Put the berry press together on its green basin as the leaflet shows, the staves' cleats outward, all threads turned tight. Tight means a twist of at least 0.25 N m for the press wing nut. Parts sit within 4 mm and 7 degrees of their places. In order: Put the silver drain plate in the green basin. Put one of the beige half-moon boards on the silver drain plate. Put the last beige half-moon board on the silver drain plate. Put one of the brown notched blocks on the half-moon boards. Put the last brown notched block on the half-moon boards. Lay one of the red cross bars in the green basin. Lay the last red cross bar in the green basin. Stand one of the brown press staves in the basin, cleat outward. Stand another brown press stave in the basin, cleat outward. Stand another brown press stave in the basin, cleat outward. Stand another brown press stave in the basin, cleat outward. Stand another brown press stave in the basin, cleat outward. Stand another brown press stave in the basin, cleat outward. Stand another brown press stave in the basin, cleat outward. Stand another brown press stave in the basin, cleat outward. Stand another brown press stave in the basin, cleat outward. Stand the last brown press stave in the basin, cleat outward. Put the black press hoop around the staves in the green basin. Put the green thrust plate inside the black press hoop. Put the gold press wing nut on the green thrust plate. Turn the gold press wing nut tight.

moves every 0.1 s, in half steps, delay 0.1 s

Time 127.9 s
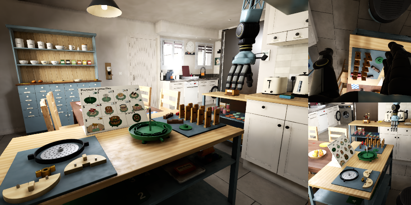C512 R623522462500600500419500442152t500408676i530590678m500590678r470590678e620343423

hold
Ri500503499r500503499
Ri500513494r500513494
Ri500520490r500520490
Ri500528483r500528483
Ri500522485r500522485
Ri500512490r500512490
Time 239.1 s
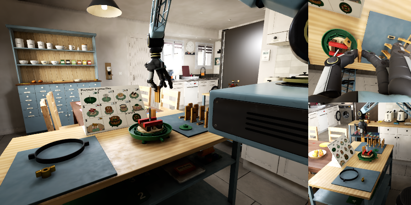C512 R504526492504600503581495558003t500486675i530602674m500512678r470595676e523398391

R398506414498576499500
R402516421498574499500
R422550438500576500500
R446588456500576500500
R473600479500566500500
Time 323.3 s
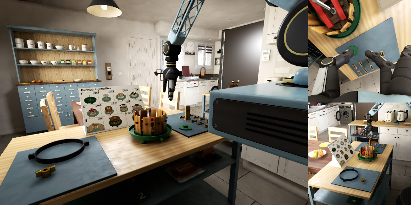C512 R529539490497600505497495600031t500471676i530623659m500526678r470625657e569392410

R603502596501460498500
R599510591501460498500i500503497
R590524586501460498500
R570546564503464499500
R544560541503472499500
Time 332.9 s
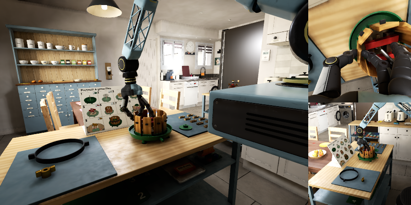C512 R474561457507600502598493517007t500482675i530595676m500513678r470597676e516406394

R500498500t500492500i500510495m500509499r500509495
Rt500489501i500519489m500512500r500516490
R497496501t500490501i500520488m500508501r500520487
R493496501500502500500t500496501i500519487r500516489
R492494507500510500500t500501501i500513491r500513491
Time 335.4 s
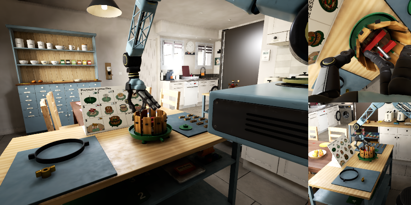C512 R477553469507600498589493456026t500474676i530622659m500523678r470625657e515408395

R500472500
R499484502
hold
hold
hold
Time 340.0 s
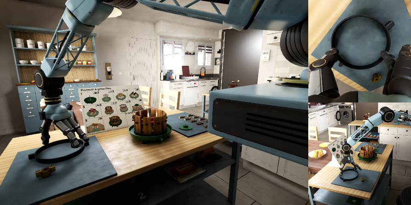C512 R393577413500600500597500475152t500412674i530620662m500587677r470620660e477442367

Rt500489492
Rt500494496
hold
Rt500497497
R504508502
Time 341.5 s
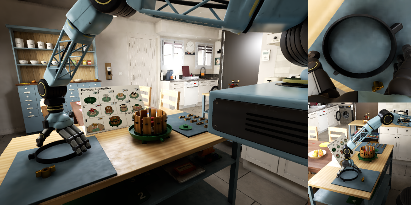C512 R394586414500600500597500476152t500381656i530618660m500617661r470618660e475448368

R502500501t500503503i500496502m500496502r500496502
Rt500504504i500494503m500494503r500494503
Rt500504504i500494503m500494503r500494503
R500500500t500505505i500495504m500495504r500495504
Rt500505504i500495504m500495504r500495504
Rt500506505m500495504
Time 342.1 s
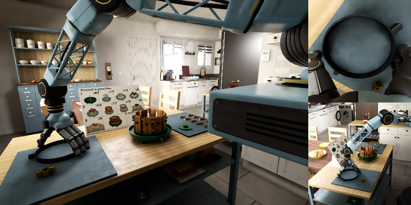C512 R394586414500600500597500476152t500385661i530611664m500610665r470611664e475448368

R500500500t500506505i500494504m500494504r500495503
Rt500505504i500493504m500499500r500493504
Rt500500499i500494504r500494504
Rt500499499i500496503
Rt500502501i500502499m500501500r500502499
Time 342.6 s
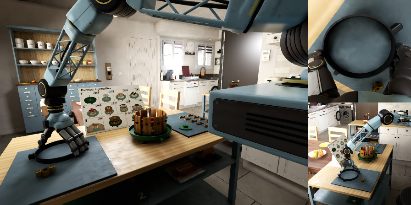C512 R394586414500600500597500476152t500389664i530604670m500608666r470604669e475448368

Rt500513508i500497501m500495503r500497501
Rt500526513i500490504m500488506r500490504
Rt500534515i500483507m500483508r500483507
Rm500483508r500484507
R502500501
R503492499
R506482501
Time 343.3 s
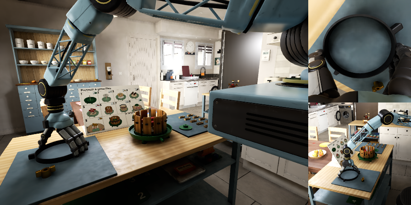C512 R394586414499600500597501476152t500393666i530602670m500607667r470603669e475448368

R509472505
R514466507
R525454513
R540438519
R558416526
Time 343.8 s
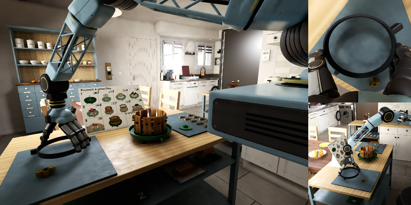C512 R397580415500600500597500476152t500393666i530602670m500607667r470603669e478441368

R573400534501502498500
R583392540e561398512
R589396541499504497500
R600406546
R608422548
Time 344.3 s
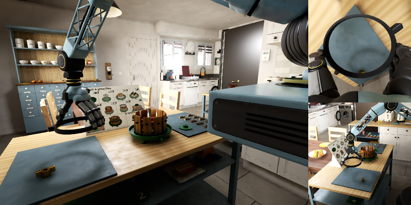C512 R415557424500600501597501475152t500393666i530602670m500607667r470603669e491417370

R617442553499502497500
R626462558499504497500
R628480561t500530513m500483508r500484508
R629490559
R629496559501502498500e562466537
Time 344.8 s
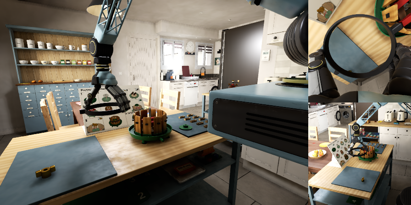C512 R445544437500600501596500473152t500393666i530602670m500607667r470603669e508400374

R629496559501504498500e562470537
R631496560
R627500559498504499500
R613510551
R595520543
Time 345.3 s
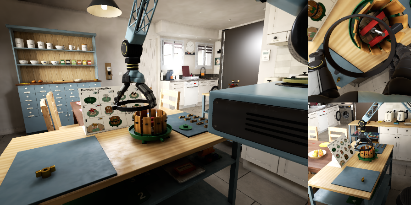C512 R478544452500600501596500471152t500393666i530602670m500607667r470603670e524392384

R566524528501502498500
R541524517
R520520509
R511516506
R505514503
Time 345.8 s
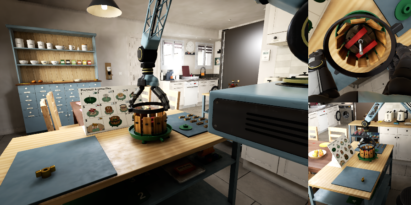C512 R494550459500600501595500470152t500393666i530602670m500607667r470603670e529394391

R503514499
R501508498t500529512i500485507r500483507
hold
hold
R500498500
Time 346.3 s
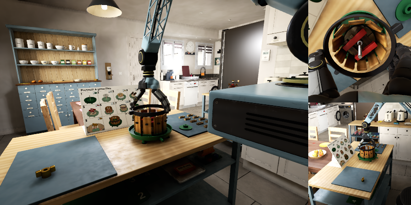C512 R495553460501600501595499470152t500393666i530602670m500607667r470603670e528395392

hold
hold
hold
R503498499499500502500
R503500499499498502500
R503502499499498502500
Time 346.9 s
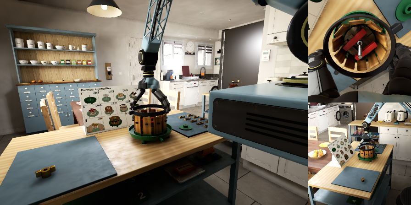C512 R495553460501600501595500470152t500392666i530602671m500606667r470603670e528395392

R500504500
R500506500
hold
R502502501
R500502500
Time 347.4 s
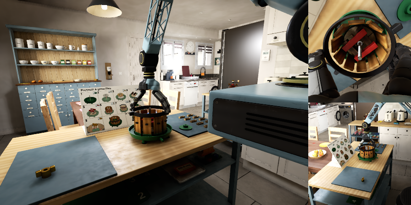C512 R495554460500600500596500471152t500392666i530602671m500606667r470603670e528396393

R501506498
R501506498
R501510498
R500514500
R500522500
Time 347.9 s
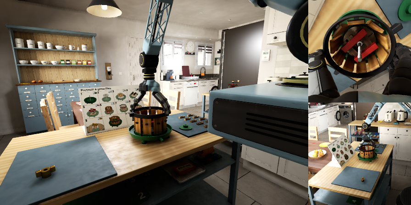C512 R495556459500600500596500470152t500392666i530602671m500606667r470603670e528397394

R500526500
R502524501
R502516501
R500506500
hold
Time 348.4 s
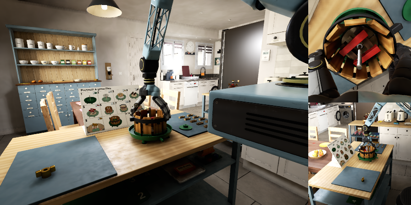C512 R495562460500600500596500470152t500392666i530601671m500606667r470603670e526400397

hold
R500500500
R500502500t500521510i500489505m500487506r500488505
Rt500507504i500496502m500496502r500496502
R500500500t500499500i500501500m500501500r500501500
Rm500501500r500501500
Rt500500499i500501499m500501499r500501499
Rt500500499i500501499m500501499r500501499
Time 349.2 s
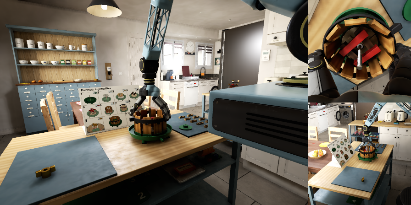C512 R495563460500600500596500470152t500389664i530603670m500608667r470604669e526401397

Rt500498497i500503497m500503497r500503497
Rt500493494i500511493m500509495r500510493
R503496499t500490491i500514491m500509495r500513492
R503482499t500492494m500507496
R500464500e517478489
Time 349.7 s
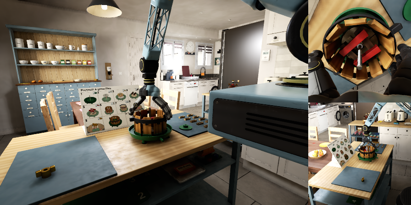C512 R495562460500600500596500470152t500385659i530612664m500616662r470613663e526400397

R498448499
R500442500
R500444500
R500454500
R500474500
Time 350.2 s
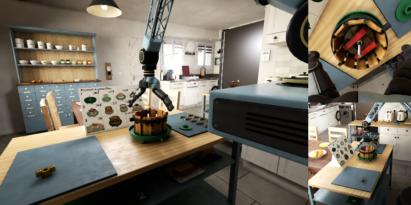C512 R495550459500600500596500470152t500380656i530617661m500618660r470618660e530394392

hold
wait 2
Rt500502501i500502499m500499501
Rt500508507i500503498m500493506r500502499
Rt500517514i500504498m500483512r500502500
Rt500524518i500505498m500476516r500505498
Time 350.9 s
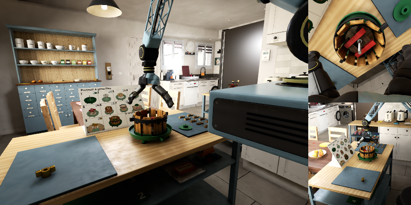C512 R495547459500600500596500470152t500382657i530619660m500617662r470619660e531392390

Rt500522515i500503499m500479513r500501500
Rt500515509i500502499r500503498
hold
Rm500497501
hold
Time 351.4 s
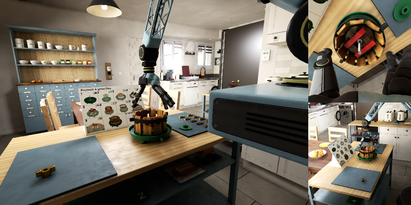C512 R495547459500600500596500470152t500406675i530624657m500592678r470625657e531392390

R507492504t500504500m500496500
R519478508t500507500m500493500
R540468514500486500500t500510500m500491500
R564470520500464500500t500510500m500490500
R579478526499440502500t500510499m500490499
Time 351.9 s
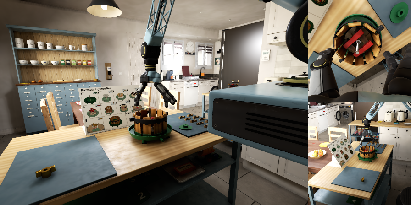C512 R499544461500600500596500474146t500414676i530624657m500583679r470625657e534390390

R584490529499422502500t500508499m500490499
R586498530500414500500t500507500m500490500
R583506531500412500500t500506500m500490500
R583512528500412500500t500507500m500489500e576504540
R581526527500412500500t500508500m500489500e575510547
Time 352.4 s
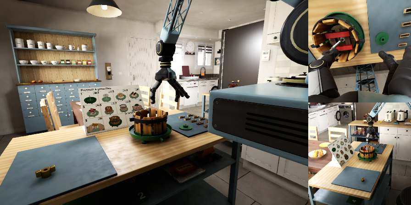C512 R519541468499600500592501539118t500426676i530624657m500567678r470625657e552386397

R576538527500416500500t500508500m500489500e569518550
R569552523500424500500t500508500m500488500e558528553
R563562522500440500500t500508500m500488500e547534552
R556572518500466500500t500509500m500488500e531540553
R548576516t500509500m500489500e518544551
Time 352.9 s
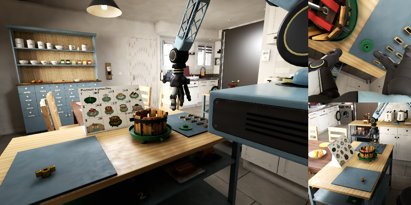C512 R538552474500600499546501589091t500436676i530624657m500550678r470625657e569392410

R540574514t500509500m500489500e510544546
R535564512t500509500m500495500e507538538
R525546509t500509500m500495500e504528527
R516530504t500510500e502518517
R505518503t500511500e499512511
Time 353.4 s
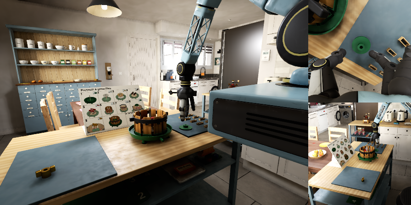C512 R548569478500600499541501591066t500449676i530624657m500538678r470625657e572402421

R504518500t500501500m500497500e497512510
R502518501t500509498i500497503m500484496r500498502e497512510
R502516501t500502500i500501500m500500499r500499500e498510508
Rt500505500m500504501e498506504
Rt500503501i500501499m500508502r500502498
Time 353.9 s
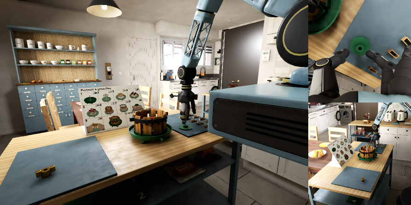C512 R549574478500600499542501591045t500459675i530624658m500527676r470623658e572405424

R500500500t500503500m500504501r500503497
Rr500503497
Rr500505496
Ri500502498
Rr500505496
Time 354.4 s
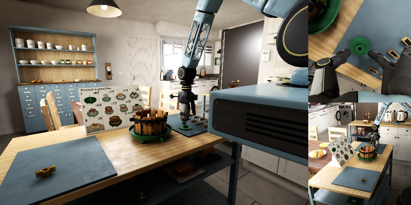C512 R550574479500600500542500591051t500461676i530623659m500536678r470621660e572405424

Rr500504497
R500504500t500502500i500502498m500497500r500502498
R499516502t500505500m500495500
R499528502m500495500
R499532502t500501500m500498500r500501499
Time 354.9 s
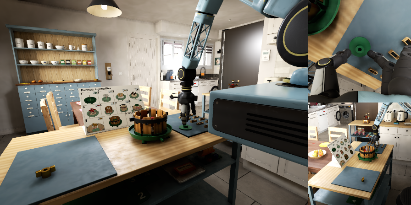C512 R549576479500600500542501591045t500464676i530622659m500533678r470623658e572406424

R500528500t500509498i500501499m500486496r500499500
R500524500t500502500i500503497m500499500r500502498
R500518500t500501500m500502500r500504496
Ri500504496m500506502r500503497
Ri500504496r500505496
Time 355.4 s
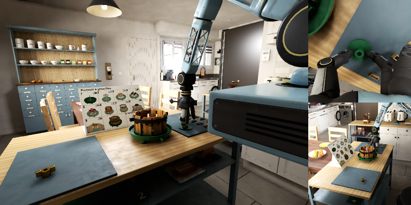C512 R549582479500600500542501591036t500469675i530622660m500528677r470621660e570411428

Rt500499501m500503501
Ri500503497m500504501
hold
R501506498t500498501
R501510498i500503497m500504502
hold
Rt500497501
R499510497i500503497
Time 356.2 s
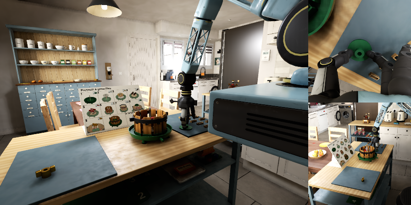C512 R549582479499600500542500591037t500469676i530620661m500529678r470624658e570411428

hold
R499508497t500501501i500505495m500500501r500501499
R501506498t500504500m500496500
R501504498t500505500
Rt500506500m500495500
Rm500495500
Rt500505500m500496500
Rt500505500m500501500
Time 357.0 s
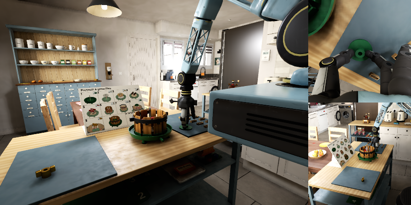C512 R549582479499600500542501591029t500473676i530619662m500525678r470623659e570411428

Rt500505500m500501500
Rt500505500
Rt500505500
Rt500506500
Rt500503500
R501502498t500508497i500505496m500486496r500501499
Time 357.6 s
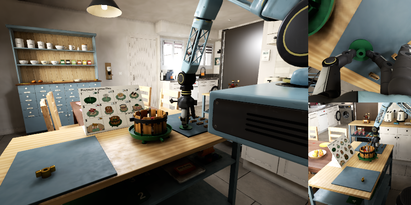C512 R549582479499600500542501591025t500479676i530619662m500528678r470623659e570411428

R499494497t500519491i500501499m500467486r500498502
R498484499t500529485i500497502m500453476r500494505
R496472498t500529484i500493505m500454475r500491507
R495464497t500530485i500494505m500453475r500491507
R489450494500496500500t500529485i500497502r500494504
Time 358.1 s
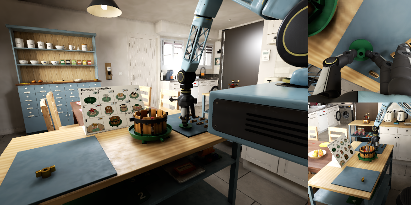C512 R549578479500600500542501591021t500481675i530611668m500525678r470613666e570409426

R481434492500490500500i500499501r500497502
R474408489501486498500e510442451
R470390484501484498500i500497502r500501499e514434439
R465376484500480500500e514428431
R460374481500480500500i500499501e511434429
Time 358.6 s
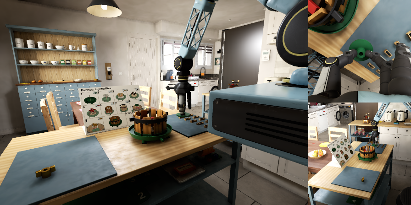C512 R543557476500600501532499595021t500481675i530608670m500525678r470605672e572396416

R449380477498480499500e503442429
R431402468498480499500
R405440457498478499500
R391478449500480500500
R396504449498482499500
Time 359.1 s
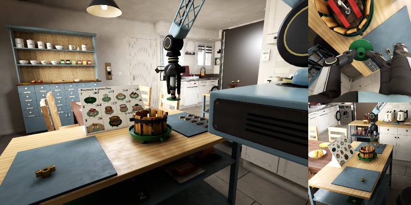C512 R526534468501600500514499599021t500481675i530606671m500525678r470603673e571383399

R415510460500486500500
R443510472499490502500
R464508483499494502500
R481508490
R488510493
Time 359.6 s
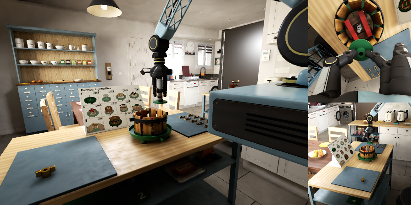C512 R509537460501600500504500600021t500481675i530606672m500525678r470603673e561384398

R493512496
R498512499
hold
R500502500
hold
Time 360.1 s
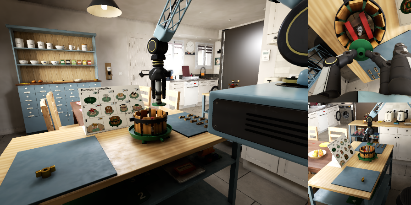C512 R507540459500600500504500600021t500481675i530606672m500525678r470603673e560386400

hold
Ri500507495r500507495
hold
Ri500507495
Ri500507495r500507495
Ri500507495
Ri500507495
Ri500507494r500507495
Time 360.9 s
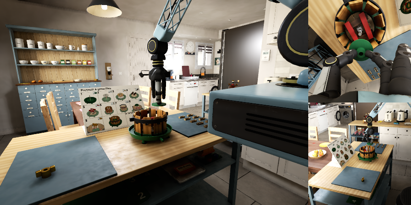C512 R507540459500600500504500600021t500481675i530614666m500525678r470604673e559386400

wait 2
R488498498
R472500497
R454500496
R448502495503500499500
R451500494
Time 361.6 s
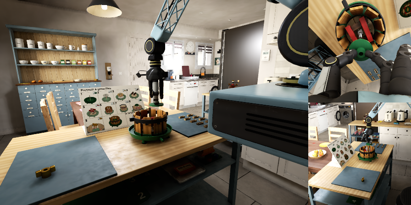C512 R502540459500600500504500600021t500481675i530616664m500525678r470605672e557387400

R462500496
R480502499e494508508
R495504502
R502504501
R501504498
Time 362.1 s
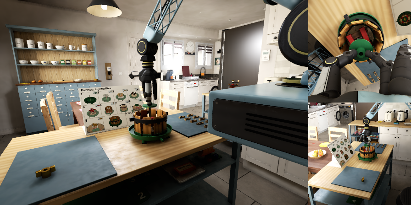C512 R494541458501600501505499600021t500481675i530616664m500525678r470605672e552389401

hold
R500502500
R500502500
R500504500
R500504500
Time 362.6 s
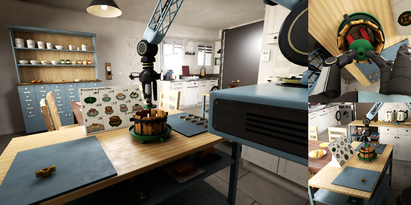C512 R494542458501600501505499600021t500481675i530616664m500525678r470605672e552390401

R500506500
R500510500
R500514500
R500522500
R500530500
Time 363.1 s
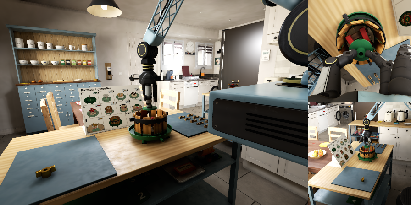C512 R494545458501600501505499600021t500481675i530616664m500525678r470605672e551391403

R500542500
R502548501
R502548501
R502542501
R500528500
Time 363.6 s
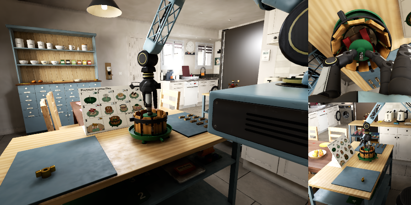C512 R494556458501600501505499600021t500481675i530616664m500525678r470605672e547397407

R500516500
R500506500i500507494r500507495
Rr500507495
Rr500507495
R500500500i500506494r500507495
